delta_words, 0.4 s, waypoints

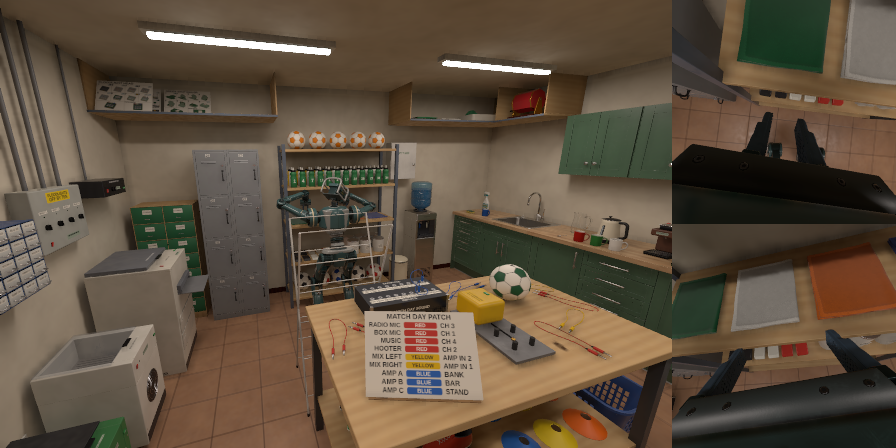R 51 529 3045, -28 69 66, 92 1 39, 110. L -331 547 2922, -9 90 42, 98 0 20, 32. Base. Camera 862, 0 23 97, 100 1 0

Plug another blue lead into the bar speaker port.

R right 0 L away 1 B500444495
